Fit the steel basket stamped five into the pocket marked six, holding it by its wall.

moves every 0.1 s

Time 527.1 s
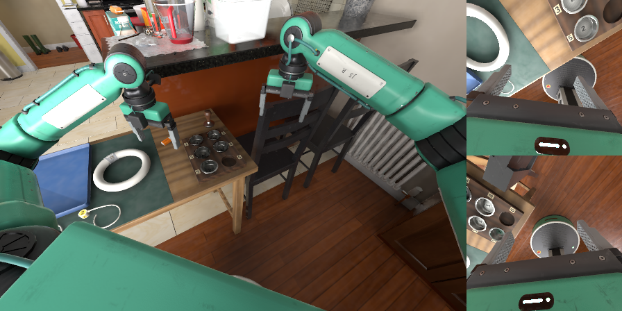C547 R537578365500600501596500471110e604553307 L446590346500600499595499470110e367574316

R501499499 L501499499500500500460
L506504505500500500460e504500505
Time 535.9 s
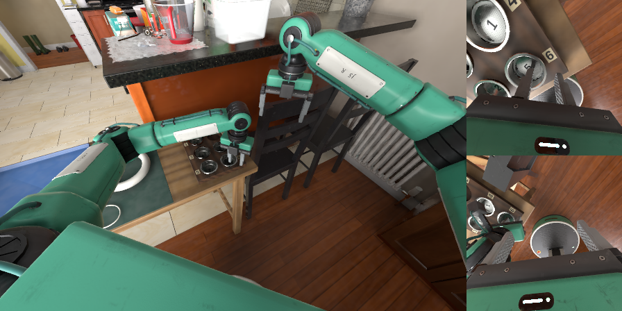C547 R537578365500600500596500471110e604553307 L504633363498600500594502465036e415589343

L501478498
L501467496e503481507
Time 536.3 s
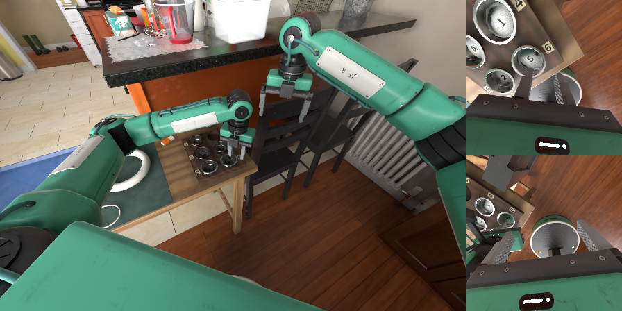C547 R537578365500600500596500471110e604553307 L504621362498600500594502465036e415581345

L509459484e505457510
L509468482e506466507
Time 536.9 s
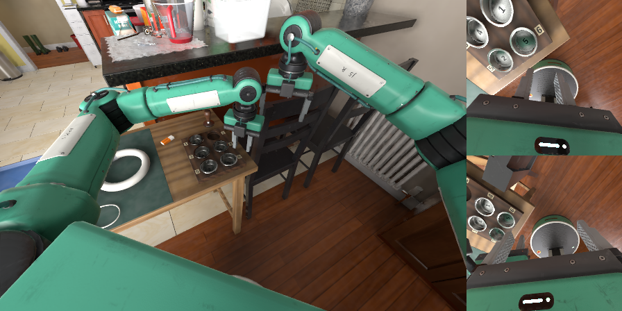C547 R537578365500600500596500471110e604553307 L508606356498600500594502465036e418565349

hold
hold
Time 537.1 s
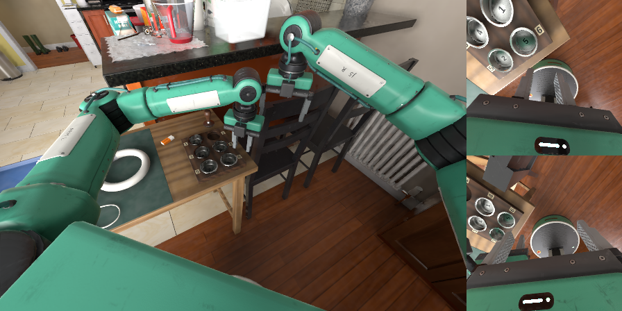C547 R537578365500600500596500471110e604553307 L508606356498600500594502465036e418566349

hold
hold
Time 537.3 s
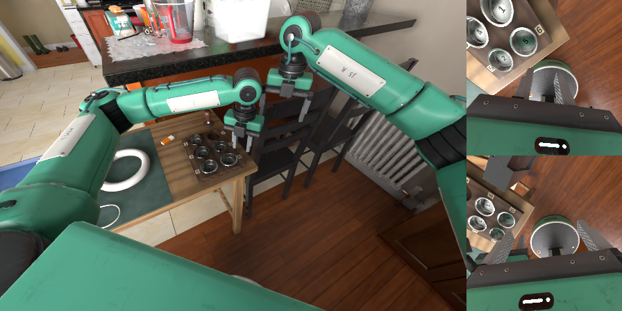C547 R537578365500600500596500471110e604553307 L508606356498600500594502465036e418566349

hold
hold
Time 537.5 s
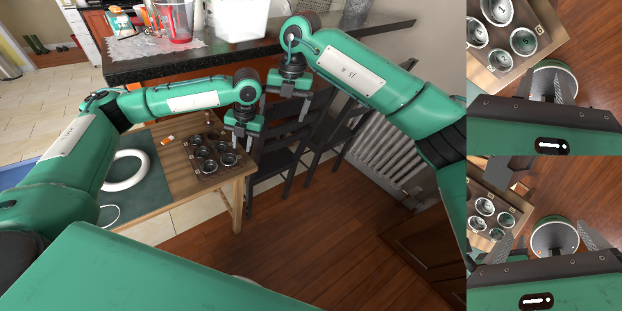C547 R537578365500600500596500471110e604553307 L508606356498600500594502466036e418566349

hold
hold
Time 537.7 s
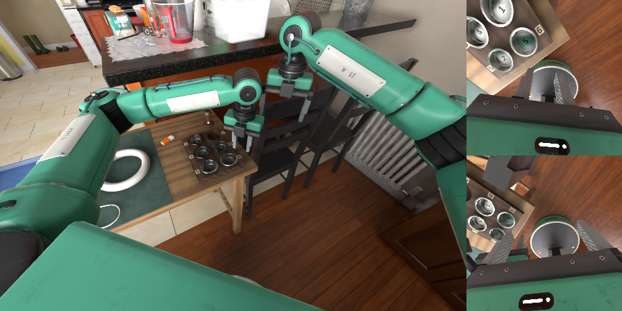C547 R537578365500600500596500471110e604553307 L508606356498600500594502466036e418566349

done
